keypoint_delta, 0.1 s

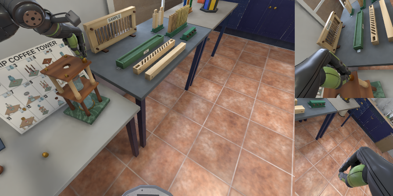R 491 209 411, 0 100 -1, 37 1 93, 0, tips 14 41 123, 18 52 126, 7 44 68, -10 41 61, -22 40 55. L -253 282 472, 1 100 8, -12 8 -99, 0, tips 15 -40 124, 24 -48 125, 6 -51 125, -10 -40 64, -21 -40 57. Base. Camera 1303, 0 75 66, 100 0 0

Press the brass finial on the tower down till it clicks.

R500500502t500504499i500497499m500500500r500500500l500500500 L500496502500500497500500497t501492498i499502499m500504499r500500500l500500500 B500500500
